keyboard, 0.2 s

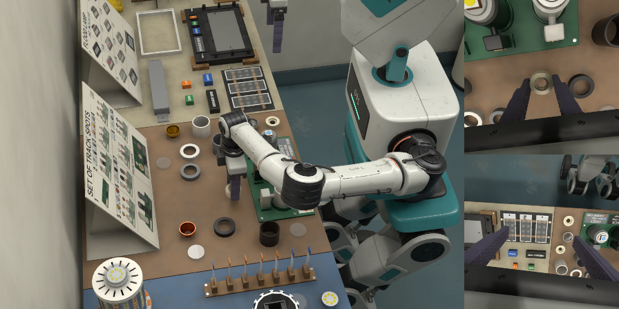R 122 1155 1549, 0 100 0, 9 0 -100, 128. L 0 1365 1119, -1 100 1, 18 1 -98, 44. Base. Camera 1422, 0 74 68, 100 0 0

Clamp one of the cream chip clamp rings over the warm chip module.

L> d34 r30 s2 x9
